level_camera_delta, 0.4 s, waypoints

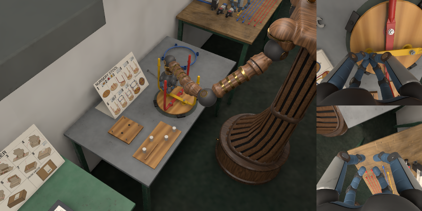R 655 1191 2082, 0 100 0, 13 0 99, 40, tips 0 -30 179, 30 0 179, 0 30 179, -29 0 178. L 83 1508 1463, -1 100 0, 100 1 7, 6, tips 0 13 180, 13 -1 179, -1 -13 179, -14 0 179. Base. Camera 1579, 1 75 66, 100 -1 0

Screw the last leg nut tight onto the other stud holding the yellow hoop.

R500500500500500500501i500500500m500500500r500500500 L500503500501593499494t500495497i496502499m501504498r508498497 B500500500
